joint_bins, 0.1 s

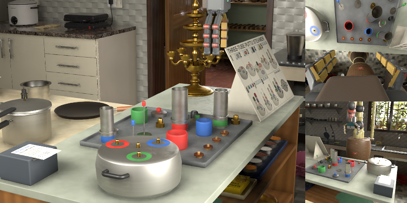R joints -4 0 21 106 0 54 4, 506 38 312, 0 0 -100, 0 -100 0, 132. Torso joints 303. Base. Camera 122 1522 571, 36 -89 -26, -93 -37 -1

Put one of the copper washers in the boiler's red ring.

128 128 128 128 128 128 128 255 128 133 131 119
